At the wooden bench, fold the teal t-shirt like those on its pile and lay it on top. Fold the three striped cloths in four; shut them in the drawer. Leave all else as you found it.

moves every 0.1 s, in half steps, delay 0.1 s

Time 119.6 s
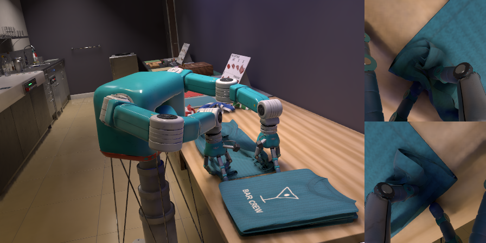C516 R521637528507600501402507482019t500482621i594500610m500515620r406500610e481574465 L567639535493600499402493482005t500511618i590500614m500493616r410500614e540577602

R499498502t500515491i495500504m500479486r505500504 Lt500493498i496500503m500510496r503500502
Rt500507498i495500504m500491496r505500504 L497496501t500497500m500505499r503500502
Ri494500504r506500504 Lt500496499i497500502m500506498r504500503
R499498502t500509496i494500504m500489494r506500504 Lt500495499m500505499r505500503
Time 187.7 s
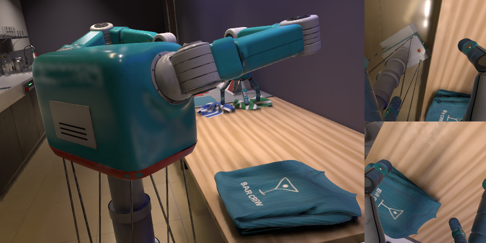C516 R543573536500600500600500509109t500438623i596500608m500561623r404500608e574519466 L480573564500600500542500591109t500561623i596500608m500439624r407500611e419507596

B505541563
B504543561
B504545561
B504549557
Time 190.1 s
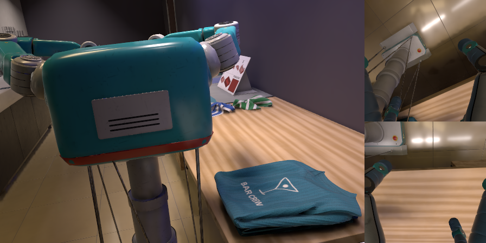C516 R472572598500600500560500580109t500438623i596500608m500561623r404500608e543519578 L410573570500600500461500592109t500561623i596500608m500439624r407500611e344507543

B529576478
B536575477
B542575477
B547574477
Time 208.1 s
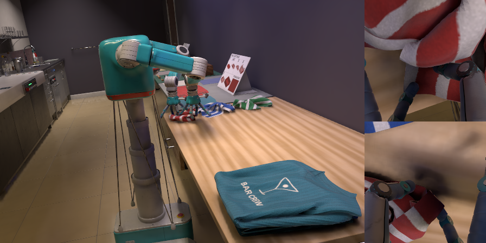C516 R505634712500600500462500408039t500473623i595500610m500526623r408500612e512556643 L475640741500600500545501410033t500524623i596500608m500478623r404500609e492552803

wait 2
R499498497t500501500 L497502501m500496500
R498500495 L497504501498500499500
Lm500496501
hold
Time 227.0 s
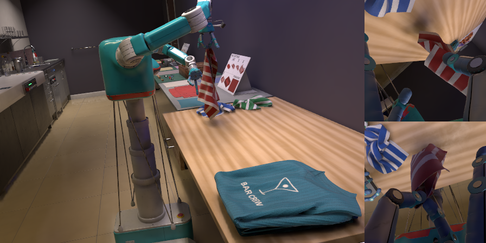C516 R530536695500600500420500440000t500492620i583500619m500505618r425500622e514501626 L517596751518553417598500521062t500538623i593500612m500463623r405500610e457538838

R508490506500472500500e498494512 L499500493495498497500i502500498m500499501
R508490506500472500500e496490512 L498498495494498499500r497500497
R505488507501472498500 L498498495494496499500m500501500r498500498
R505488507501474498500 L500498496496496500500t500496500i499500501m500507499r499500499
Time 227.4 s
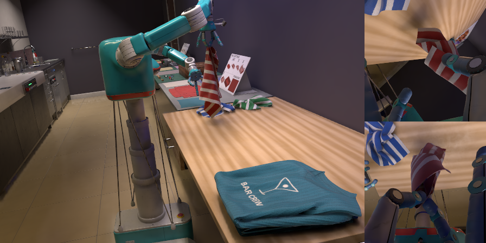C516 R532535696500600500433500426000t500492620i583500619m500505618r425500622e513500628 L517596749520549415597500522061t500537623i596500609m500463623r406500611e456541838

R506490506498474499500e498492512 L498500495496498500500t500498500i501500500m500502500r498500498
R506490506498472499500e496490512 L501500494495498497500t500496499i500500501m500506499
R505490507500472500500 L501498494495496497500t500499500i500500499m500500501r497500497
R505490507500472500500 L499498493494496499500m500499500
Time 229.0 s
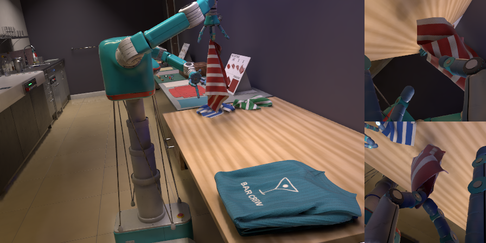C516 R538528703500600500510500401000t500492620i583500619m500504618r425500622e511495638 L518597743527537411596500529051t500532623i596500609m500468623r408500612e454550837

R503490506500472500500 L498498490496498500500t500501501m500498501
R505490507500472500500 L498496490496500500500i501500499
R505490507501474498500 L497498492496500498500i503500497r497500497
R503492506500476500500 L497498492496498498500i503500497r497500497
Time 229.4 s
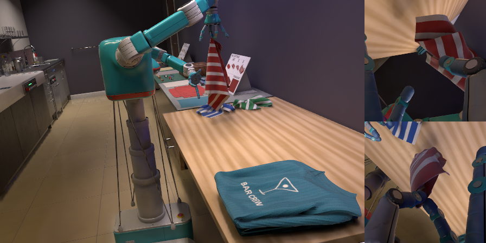C516 R540527704500600500533500406000t500492620i583500619m500504618r425500622e510494641 L518596741529533410595500530051t500532623i594500611m500468623r407500611e454552836

R500492504500478500500 L497498492i503500497m500501500
R501494503500482500500 L498498495498500499500
R502494501500488500500 L498496495498500499500
hold
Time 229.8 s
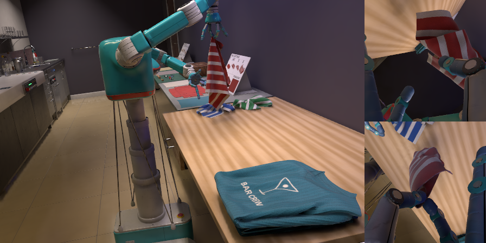C516 R541525705500600500547500412000t500492620i583500619m500504618r425500622e510494643 L518597740530532410595500531051t500532623i594500611m500468623r407500612e454554836

R497496501
hold
hold
hold
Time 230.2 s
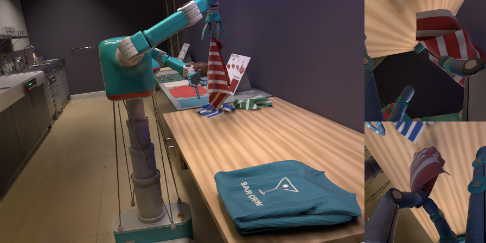C516 R541525705500600500550500414000t500492620i583500619m500504618r425500622e510494643 L518596739530531410595500531051t500532623i594500611m500468623r407500612e454554836

hold
hold
hold
hold
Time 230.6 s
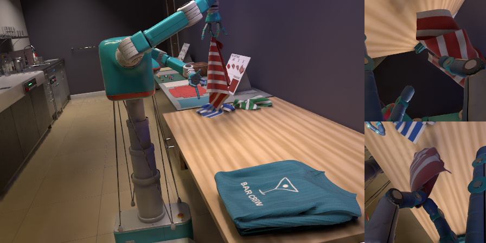C516 R541525705500600500550500414000t500492620i583500619m500504618r425500622e510494643 L518596739530531410595500531051t500532623i594500611m500468623r407500612e454554836

hold
hold
hold
hold
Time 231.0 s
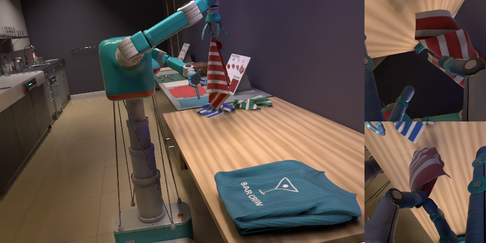C516 R541525705500600500550500413000t500492620i583500619m500504618r425500622e510494643 L518596739530531410595500531051t500532623i594500611m500468623r407500612e454554836

hold
hold
hold
hold
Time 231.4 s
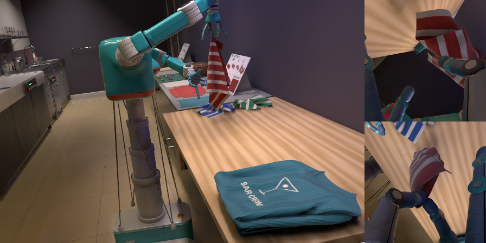C516 R541525705500600500550500413000t500492620i583500619m500504618r425500622e510494643 L518596739530531410595500531051t500532623i594500611m500468623r407500612e454554836

hold
hold
L501498485t500499500
L502496470i502500498m500502500
L505494453t500498500r498500498
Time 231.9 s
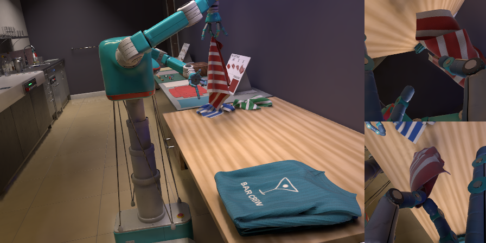C516 R541525705500600500550500413000t500492620i583500619m500504618r425500622e510494643 L519596738530531410595500531050t500532623i594500611m500468623r407500612e455555835

L506494438r496500497
L507494431t500495499i502500498m500507498r497500497
L506494433t500499500i503500497m500502500r496500496
L508494434t500495498i502500498m500506498r498500498
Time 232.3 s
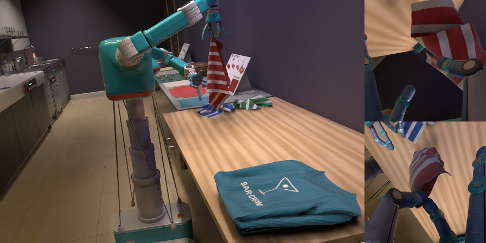C516 R541525705500600500550500413000t500492620i583500619m500504618r425500622e510494643 L520596726530531410595500531045t500529623i593500611m500471623r407500611e465555830

L507494436t500499500i503500497m500500501r497500497
L503494452t500500501m500499500
L502496470t500502501
L500496487i505500495
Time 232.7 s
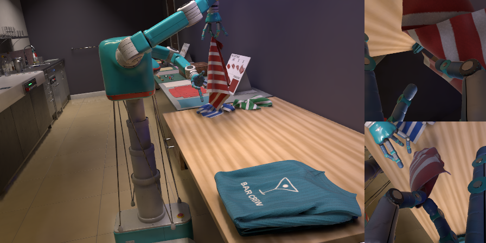C516 R541525705500600500550500413000t500492620i583500619m500504618r425500622e510494643 L522595713530531409595500531040t500527623i592500612m500474623r408500612e476553822

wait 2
Li503500497
Li503500497
L499498497
L497500492
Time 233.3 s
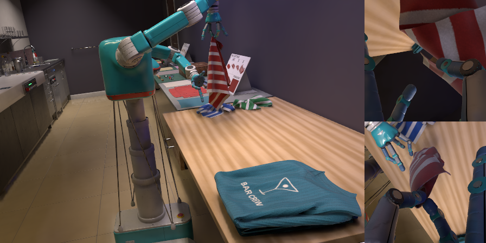C516 R541525705500600500550500413000t500492620i583500619m500504618r425500622e510494643 L522595711530531410595500531042t500528623i593500612m500473623r408500612e478552821

L499504484
L500506478
L499506472
L500504470
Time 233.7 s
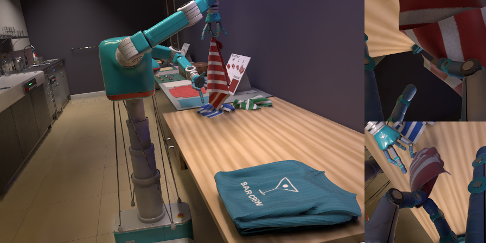C516 R541525705500600500550500413000t500492620i583500619m500504618r425500622e510494643 L523596708530531410595500531042t500528623i593500612m500473623r408500612e480553819

L502502471
L502502471
L500500470
L502500470
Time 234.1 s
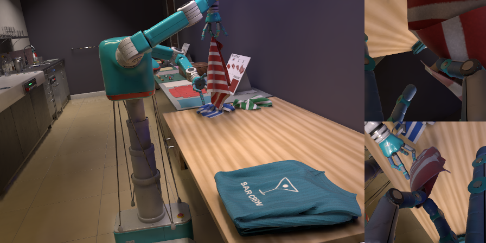C516 R541525705500600500550500413000t500492620i583500619m500504618r425500622e510494643 L523597701530531409595500531042t500528623i593500612m500473623r408500612e484554813

L502498474
L500498482502498501500
L500498491
L498496495500500500500
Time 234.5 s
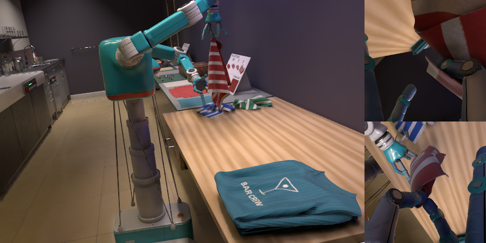C516 R541525705500600500550500413000t500492620i583500619m500504618r425500622e510494643 L524597696530531410595500531042t500528623i593500612m500473623r408500612e488553809

hold
hold
L497498501
hold
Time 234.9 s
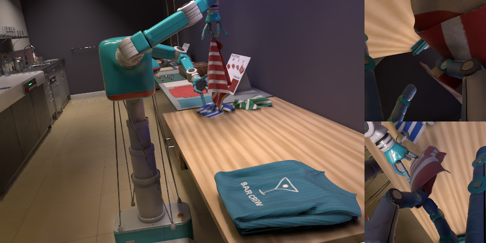C516 R541525705500600500550500413000t500492620i583500619m500504618r425500622e510494643 L524597695530531410595500532042t500528623i593500612m500473623r408500612e488553808

hold
hold
hold
hold
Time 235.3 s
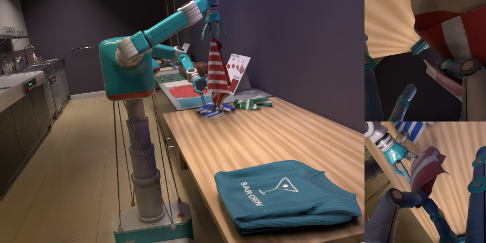C516 R541525705500600500550500413000t500492620i583500619m500504618r425500622e510494643 L524598695530531410595500532042t500528623i593500612m500473623r408500612e488553808

hold
hold
hold
hold
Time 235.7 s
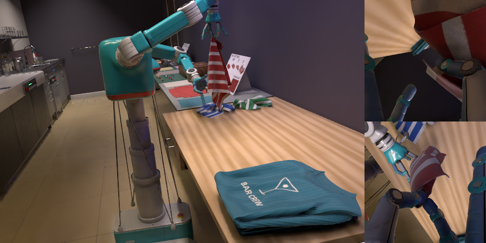C516 R541525705500600500550500413000t500492620i583500619m500504618r425500622e510494643 L524598695530531410595500532042t500528623i593500612m500473623r408500612e488553808

hold
hold
hold
hold
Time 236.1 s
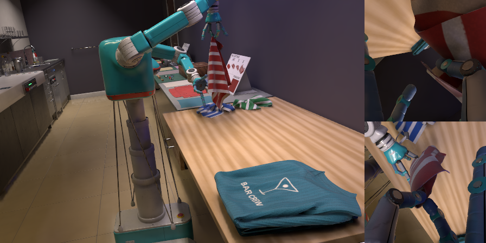C516 R541525705500600500550500413000t500492620i583500619m500504618r425500622e510494643 L524598695530531410595500532042t500528623i593500612m500473623r408500612e488553808

hold
hold
hold
hold
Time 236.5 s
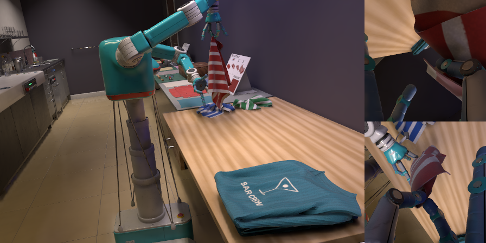C516 R541525705500600500550500413000t500492620i583500619m500504618r425500622e510494643 L524598695530531410595500532042t500528623i593500612m500473623r408500612e488553808

hold
hold
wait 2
L499496502t500497500m500502501
L502496505t500494498i503500497m500507498r497500497
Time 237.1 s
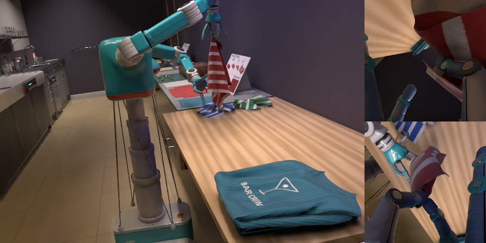C516 R541525705500600500550500413000t500492620i583500619m500504618r425500622e510494643 L524598695530531410595500532042t500528623i593500612m500473623r408500612e488553808

L503496508t500497500m500502500r496500496
L501496507t500495499m500507498r496500497
L501494507t500487495i501500499m500518492r498500498
L501494507t500496501i504500496m500503501r496500497
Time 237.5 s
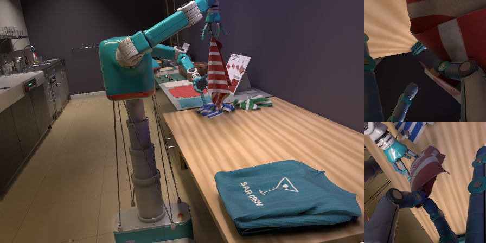C516 R541525705500600500550500413000t500492620i583500619m500504618r425500622e510494643 L525597697530531410595500532034t500524623i592500612m500476622r408500612e488553809

L500496509t500499502m500500503
L501496507t500501503m500496504
L501496507t500497501m500502502
L501496507t500494498i503500497m500508497r501500501
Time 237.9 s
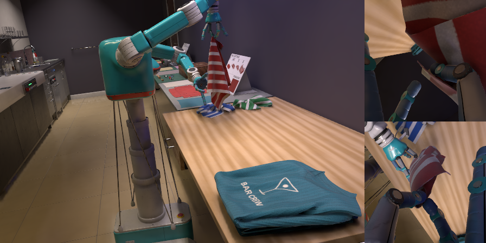C516 R541525705500600500550500413000t500492620i583500619m500504618r425500622e510494643 L525597699530531410595500532023t500518623i592500612m500482623r404500609e487553811

Lt500487493i501500499m500519490r504500503
Lt500497499i504500497m500504498r501500500
L498496499t500495498i502500498m500507497r502500502
Lt500505503i505500496m500494504r497500498
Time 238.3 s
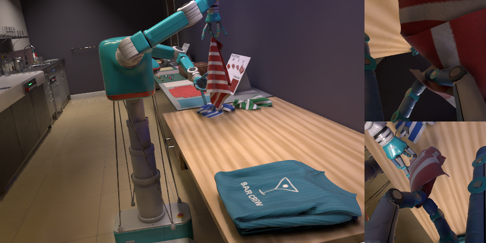C516 R541525705500600500550500413000t500492620i583500619m500504618r425500622e510494643 L525597700530531410595500532001t500508619i591500613m500494618r407500611e486553811

Lt500495497i502500498m500508496r501500501
Lt500487492i499500500m500518488r504500503
Lt500501501i503500497m500499501r499500499
Lt500496498i502500498m500506497r501500501
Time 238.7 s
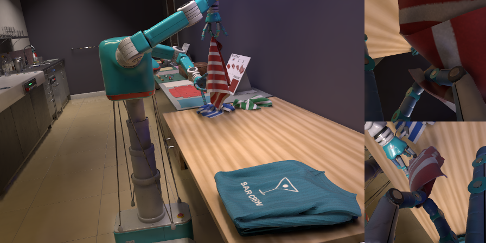C516 R541525705500600500550500413000t500492620i583500619m500504618r425500622e510494643 L525597700530531410595500532000t500508620i593500612m500495619r406500610e486553811

Lt500489493i501500499m500516489r505500504
Lt500481487i498500501m500525479r505500504
Lt500480485i497500502m500527476r505500504
Lt500479484i497500502m500528474r506500504
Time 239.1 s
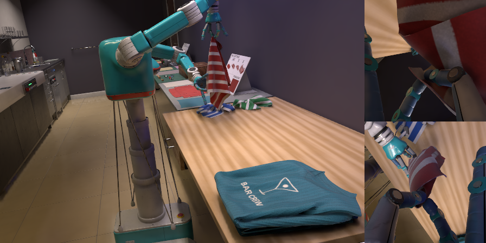C516 R541525705500600500550500413000t500492620i583500619m500504618r425500622e510494643 L525597699530531410595500532000t500507620i589500615m500495619r410500614e486553811

Lt500479483m500529473
hold
Li501500499r504500503
Lr505500503
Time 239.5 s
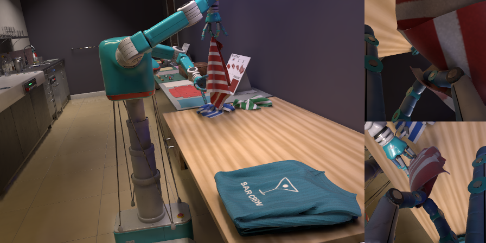C516 R541525705500600500550500413000t500492620i583500619m500504618r425500622e510494643 L525597699530531410595500532000t500506619i583500619m500495619r415500617e486553811

Lr503500502
Lr500500499
Lr500500499
Lr501500500
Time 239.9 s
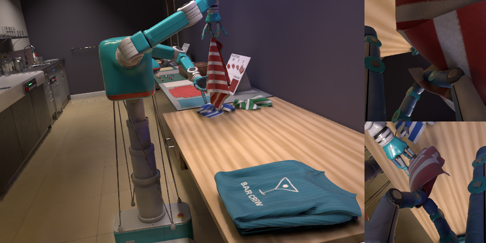C516 R541525705500600500550500413000t500492620i583500619m500504618r425500622e510494643 L525597699530531410595500532000t500506619i580500620m500495619r419500620e486553811

Lr504500502
Lr505500503
hold
Lr503500501
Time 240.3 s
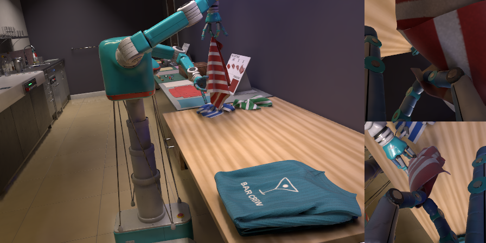C516 R541525705500600500550500413000t500492620i583500619m500504618r425500622e510494643 L525597699530531410595500532000t500506619i580500620m500495619r421500620e486553811

Lt500480484m500530472r501500500
Lm500530471
hold
Lt500480484
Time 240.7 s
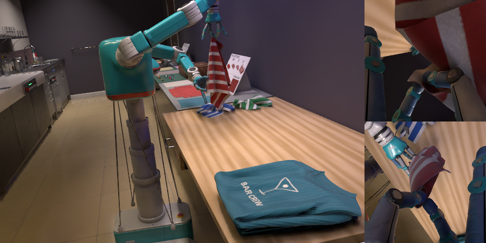C516 R541525705500600500550500413000t500492620i583500619m500504618r425500622e510494643 L525596700530531410595500531000t500505619i580500620m500495620r424500622e486553811

Lm500531470r501500500
hold
hold
hold
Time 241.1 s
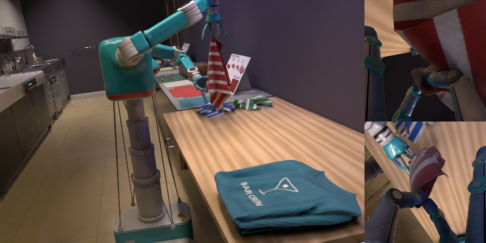C516 R541525706500600500550500413000t500492620i583500619m500504618r425500622e510494643 L526597700531531410595500532000t500504618i580500620m500495620r425500622e486553812

hold
hold
hold
hold
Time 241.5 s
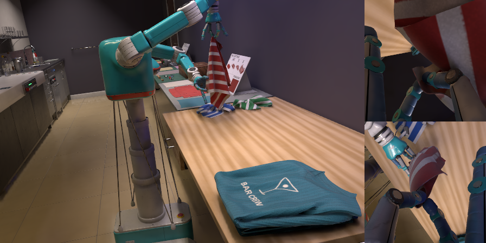C516 R541525705500600500550500413000t500492620i583500619m500504618r425500622e510494643 L525597699530531410595500532000t500504618i580500620m500495620r425500622e486553811

hold
hold
hold
hold
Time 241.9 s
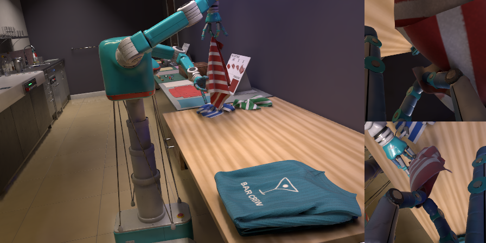C516 R541525705500600500550500413000t500492620i583500619m500504618r425500622e510494643 L525597699530531410595500532000t500504618i580500620m500495620r425500622e486553811

hold
hold
hold
hold
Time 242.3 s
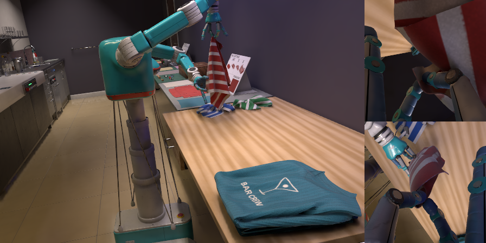C516 R541525705500600500550500413000t500492620i583500619m500504618r425500622e510494643 L525596699530531410595500532000t500504618i580500620m500495620r425500622e486553811

hold
hold
hold
hold
